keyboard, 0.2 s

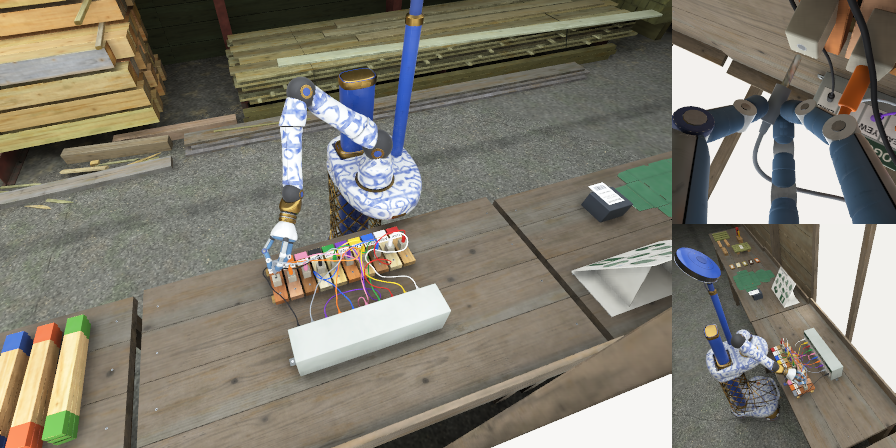R -219 957 612, -20 51 -84, 98 2 -22, 6, tips 0 -23 146, 8 1 148, -2 1 146. Base. Camera 1092, -2 77 64, 100 3 0

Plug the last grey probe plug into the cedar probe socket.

> a1 f1 w1 k1 l1 z5
